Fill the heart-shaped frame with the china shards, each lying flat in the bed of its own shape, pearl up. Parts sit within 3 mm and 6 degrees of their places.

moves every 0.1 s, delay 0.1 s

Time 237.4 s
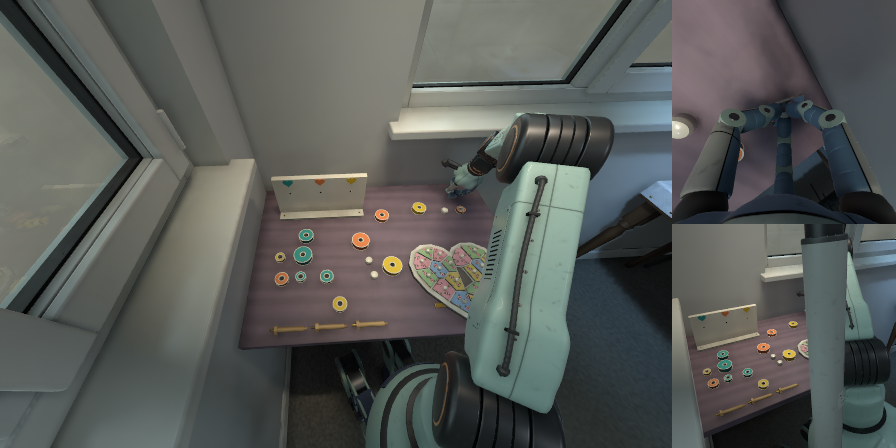C552 R614653405501595532588484544007t500489645i510505646m489506646e576548319

R488498474i496499498
R488499473
R488500474
R491501479
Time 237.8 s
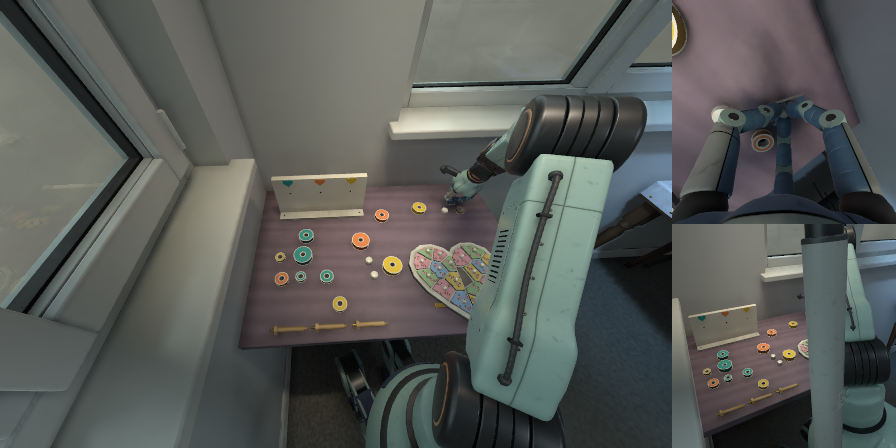C552 R610652395501595532588484544007t500489645i510505646m489506646e573541315

R494502486
R496502492
hold
R500500500
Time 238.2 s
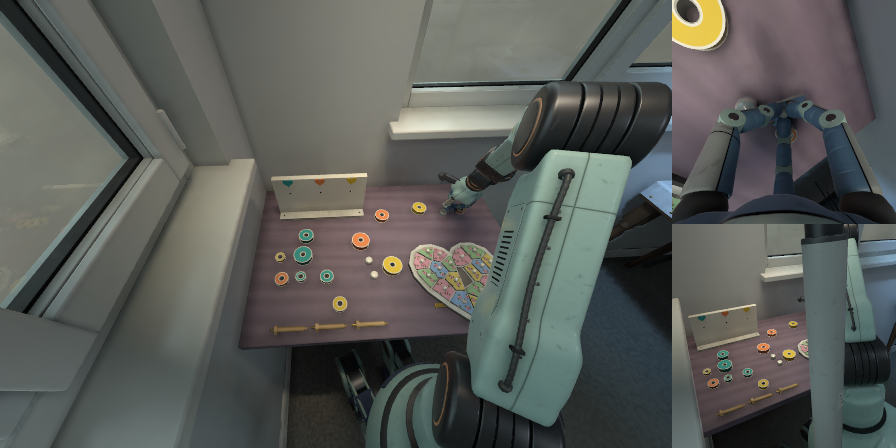C552 R607653388501595532588484544007t500489645i510505646m489506646e571537312

hold
Rt500501500i497499499m503499499
Ri499500500m501500500
R500499500t500499500i501501500m499501500
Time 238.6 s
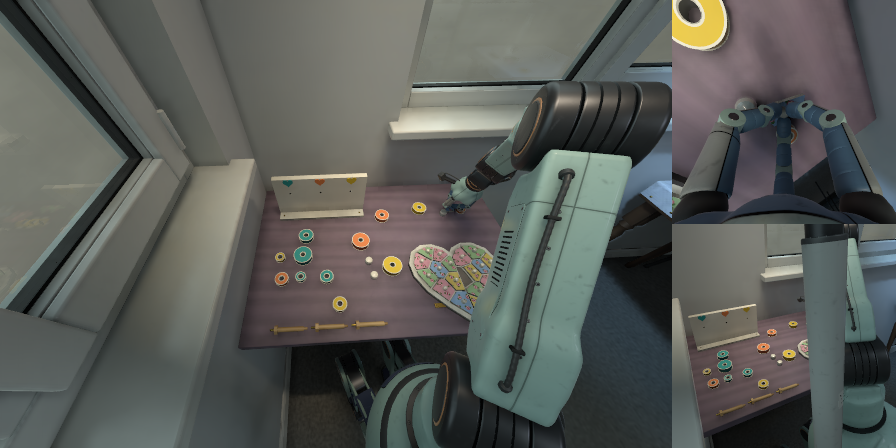C552 R607653388501595532588484544007t500488646i510505646m489506646e571537312

Rt500497500i502501500m498501500
hold
Ri503502500
Rt500498500i503502500m498501500
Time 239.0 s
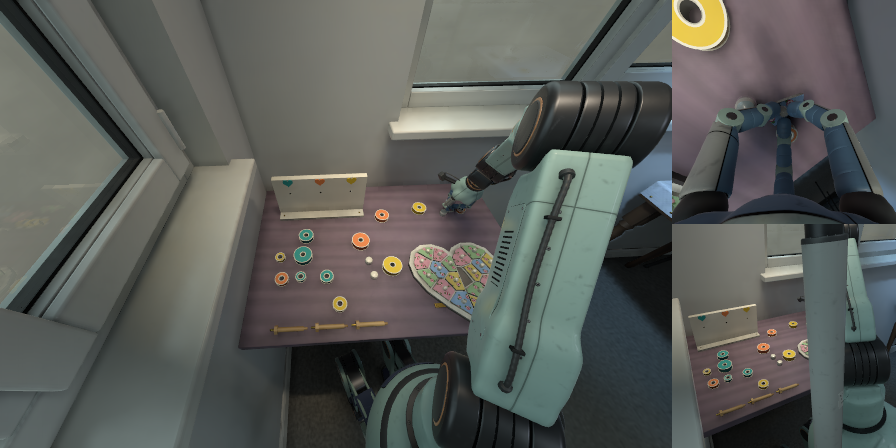C552 R607653388501595532588484544012t500486646i512507646m487507646e571537312

R500499500
R500497500
R500490500t500499501
R500483500499503501500
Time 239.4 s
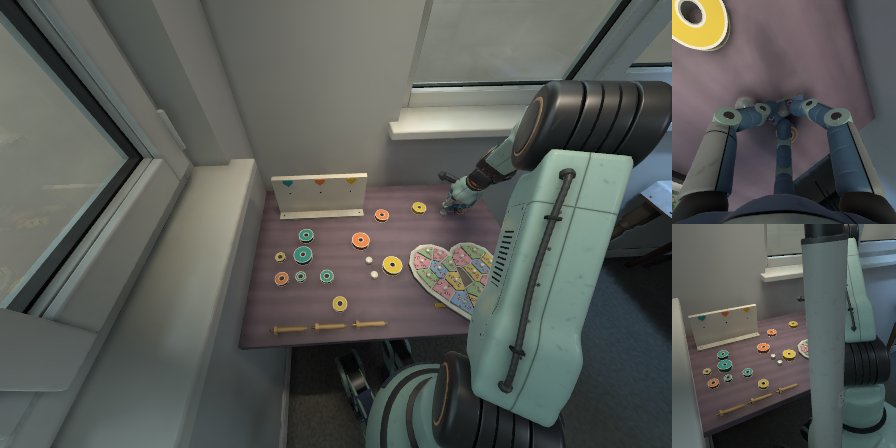C552 R607652388501595532588484544016t500484646i514508646m486508646e571536312

R500483501494515504500
R500486501490526507500
R500490501488532508500
R500490501488534507500
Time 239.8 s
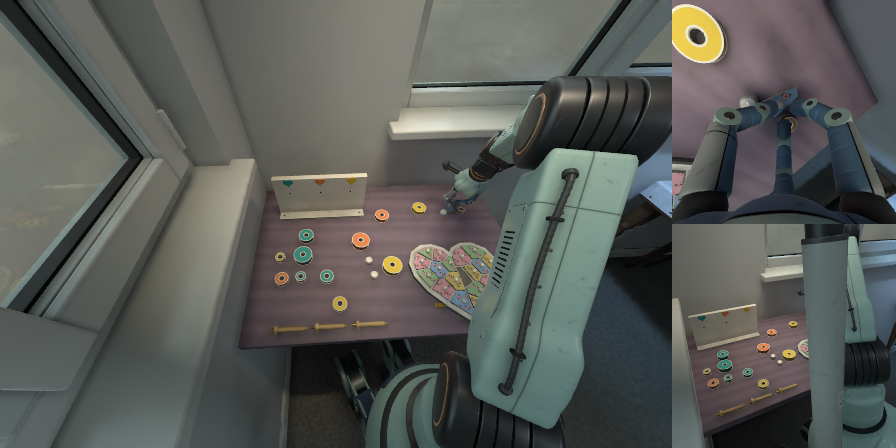C552 R607645388501598522598494521017t500483647i514508646m486508646e570536312

R501490502488534505500
R501491502489532504500
R501495502491525502500
R501500502494517501500
